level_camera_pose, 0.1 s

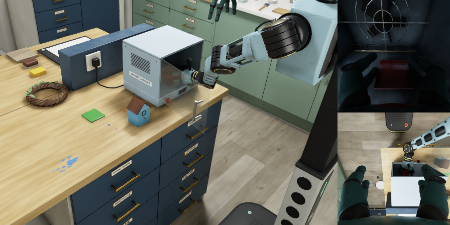R 258 480 1440, 2 100 -2, -67 0 -74, 112, tips 19 -66 131, 19 66 131, -19 66 131, -19 -66 131. L 66 800 1479, -72 24 65, 67 0 74, 68, tips 19 42 131, 19 -42 131, -19 -43 131, -19 43 131. Camera 889, 3 57 82, 100 -5 0
R565620610502600498433500426112t500500500i500500500m500500500r500500500 L517700620428524565567500574068t500500500i500500500m500500500r500500500

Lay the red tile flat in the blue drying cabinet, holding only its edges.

R565620610502600499433500426112 L517701620428524565567500574069i500499500m500518499r500483499
